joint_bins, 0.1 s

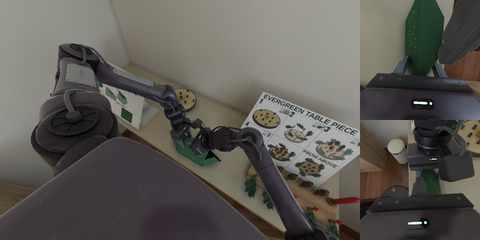R joints 38 2 -62 87 -67 -29 40, 339 223 141, -12 63 -77, 98 18 -1, 0. L joints 75 75 -112 113 -44 -3 42, 366 256 68, 6 -33 -94, -98 -18 0, 61. Torso joints 818. Base. Camera 107 53 718, 42 40 -82, 69 -72 0

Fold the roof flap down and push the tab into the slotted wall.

127 129 127 128 130 128 126 0 127 128 128 128 129 128 128 139 128 128 128 128
